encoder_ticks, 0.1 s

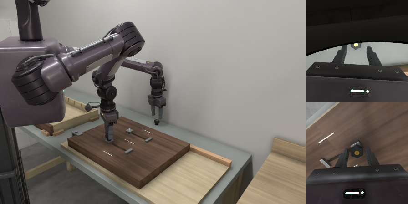R joints 113 -10 -121 108 -51 11 21, 318 72 82, 0 0 -100, -9 100 0, 44. L joints 85 24 -106 41 -72 8 129, 644 287 46, 5 2 -100, 33 -94 0, 52. Torso joints 790. Base. Camera 147 -933 630, 34 87 -35, 94 -35 3
3338,1939,674,3282,1471,2178,2282,44,3016,2322,841,2520,1232,2142,3518,52,790,0,0,2048

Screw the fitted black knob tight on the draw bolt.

3369,1925,654,3288,1510,2195,1969,44,3017,2322,841,2520,1231,2142,3519,52,789,0,0,2048
